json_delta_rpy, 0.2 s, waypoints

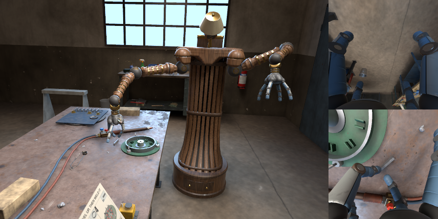R 703 -667 819, -1 1 -100, -5 -100 -1, 17, tips 0 -21 178, 144 0 159, 0 15 178, -146 0 158. L 549 479 1164, 32 4 -95, -75 62 -23, 195, tips 0 110 179, 110 0 179, 0 -110 179, -110 0 179. Base. Camera 2248 -22 1571, -94 -16 -31, -18 98 3

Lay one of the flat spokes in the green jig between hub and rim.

{"right": {"position": {"x": -0.1, "y": 0.3, "z": -3.0}, "rotation": {"roll": -0.1, "pitch": -0.1, "yaw": 0.2}, "thumb": {"thumb_x": 0.0, "thumb_y": 3.0, "thumb_z": 0.7}, "index": {"index_x": 2.2, "index_y": 0.0, "index_z": -0.6}, "middle": {"middle_x": 0.0, "middle_y": 2.6, "middle_z": 1.4}, "ring": {"ring_x": -0.9, "ring_y": 0.0, "ring_z": 0.0}}, "left": {"position": {"x": -0.2, "y": 0.0, "z": -0.4}}, "base": {"forward": -0.2, "left": -0.1, "turn_left": 0.0}}
